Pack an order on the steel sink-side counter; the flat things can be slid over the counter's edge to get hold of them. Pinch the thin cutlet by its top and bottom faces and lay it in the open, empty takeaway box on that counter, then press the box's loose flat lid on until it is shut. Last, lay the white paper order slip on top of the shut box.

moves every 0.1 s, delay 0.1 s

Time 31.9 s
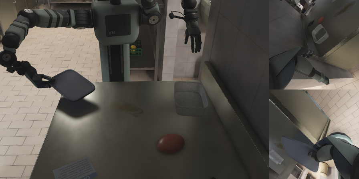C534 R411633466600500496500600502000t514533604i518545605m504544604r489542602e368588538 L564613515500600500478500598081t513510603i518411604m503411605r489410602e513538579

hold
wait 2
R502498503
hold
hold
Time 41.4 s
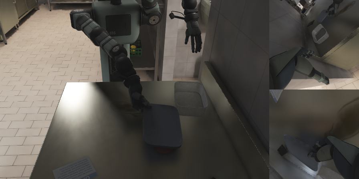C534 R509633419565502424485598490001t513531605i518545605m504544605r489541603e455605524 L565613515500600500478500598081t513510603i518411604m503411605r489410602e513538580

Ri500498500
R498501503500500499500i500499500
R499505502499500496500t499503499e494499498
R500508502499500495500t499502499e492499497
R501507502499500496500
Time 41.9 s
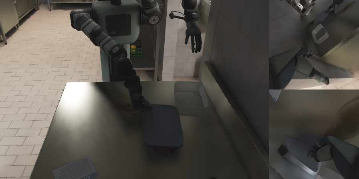C534 R510634419565500424488599489001t513531605i518546606m504544605r489541603e454605524 L565613515500600500478500598081t513510603i518411604m503411605r489410602e513538580

R501505503499500497500
R500503503m500501500
hold
hold
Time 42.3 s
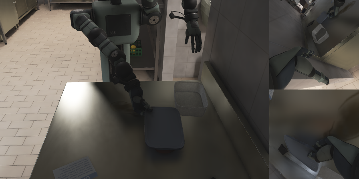C534 R511637419565496424492599488001t513531604i518546606m504544605r489541603e453606523 L565613515500600500478500598081t513510603i518411604m503411605r489410602e513538580

hold
hold
R498498504502500498500t500502500
R498497505505500495500t500501500i500499500
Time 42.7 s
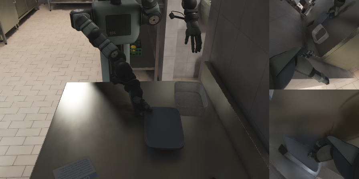C534 R510637419565496424492599488002t513531604i518546606m504545605r489541603e454606524 L565613515500600500478500598081t513510603i518411604m503411605r489410602e513538580

R496497505507500493500t500499500i500501500r500501500
R496500505507500493500m500501500
R497500504505500495500i500501500r500502500
R498500504503500499500t500499500i500502500m500502500
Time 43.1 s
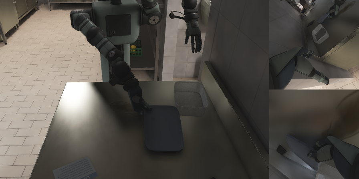C534 R510637420564497423500600496003t513530605i518546606m504545605r489542603e451604522 L565613515500600500478500598081t513510603i518411604m503411605r489410602e513538580

R498500506503500502500t500497500i500503500m500503500r500503500
R496500509505500505500i500504500m500505500r500504500
R493499512508500507500i500504500
R492499514509500507500
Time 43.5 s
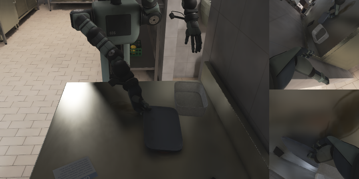C534 R510637421564503423499600502008t513528605i518549606m504548605r489545603e452604523 L565613515500600500478500598081t513510603i518411604m503411605r489410602e513538580

R492501515508500507500
R493501515507500506500
R494500510505500504500
R497500505
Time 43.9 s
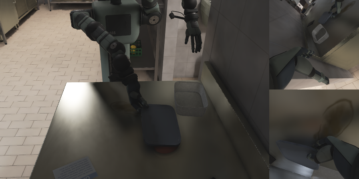C534 R507638426563518425489598514011t513527605i518552606m504550605r489547603e451597523 L565613515500600500478501598081t513510603i518411604m503411605r489410602e513538580

R499500503r500502500
hold
hold
Rm500501501
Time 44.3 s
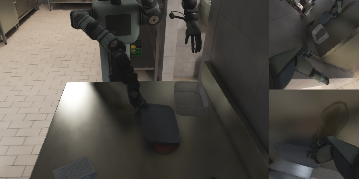C534 R507638427563520425487598516011t513527605i518552606m504550605r489548603e451596523 L565613515500600500478500598081t513510603i518411604m503411605r489410602e513538580

hold
R497499502
R497499503
hold
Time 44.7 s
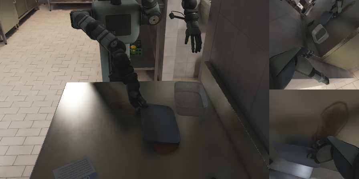C534 R507638427563520425487598516012t513527605i518552606m504551605r489549603e451596523 L565613515500600500478500598081t513510603i518411604m503411605r489410602e513538580

hold
hold
R499499501499497500500
R499498500499495500500t500502500i500498500m499498500r500497499
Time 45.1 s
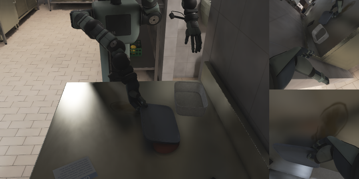C534 R506638427563520425487598516012t513527605i518552606m504551605r489549603e450595522 L565613515500600500478500598081t513510603i518411604m503411605r489410602e513538580

Rt500506500i500494500m500495500r500494499
Rm500495500
Rt500506500i500494500m500494500r500496500
R498498502499500500500t500502500i500494500m500494500
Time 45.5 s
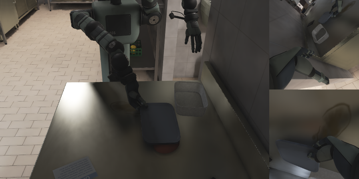C534 R507638426566520428487598515004t513531605i518548606m504547606r489544602e450597522 L565613515500600500478500598081t513510603i518411604m503411605r489410602e513538580

R499495501494500501500t501511496i500494497m500498498
R500493499489499503500t502522490i499488494m500497497r501497499
R501494497487499506500t504530484i499486492m500495495r501495498
R502498495487499508500t503527486
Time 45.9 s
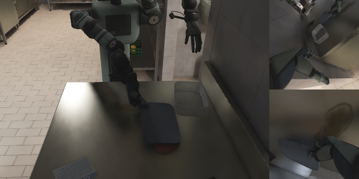C534 R507636426566516427485599507000t513532605i518544605m503544605r489543602e448594522 L565613515500600500478500598081t513510603i518411604m503411605r489410602e513538580

R504501496487499509500i500484493m501493497
R503502497488499507500i502482492
Rt502524488m501494498
R499500501497500501500
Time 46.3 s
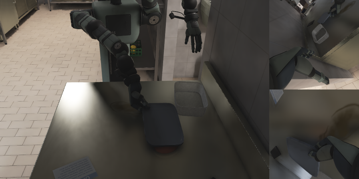C534 R509636423566510426473596489000t514535604i515546605m504543604r490539601e452596523 L565613515500600500478500598081t513510603i518411604m503411605r489410602e513538580

R498499502t501525487i498484492
hold
hold
R499501500501500501500t501527486i496486493m500495497
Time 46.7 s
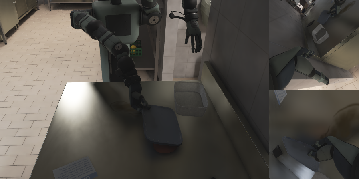C534 R509636423566509425472595486000t514533604i520544605m504543604r490541602e452596523 L565613515500600500478500598081t513510603i518411604m503411605r489410602e513538580

R500501498
R500502499501500502500e512527506
R500502502502500504500i494488494r501496498e506521503 Le502501498
R497501505503500505500
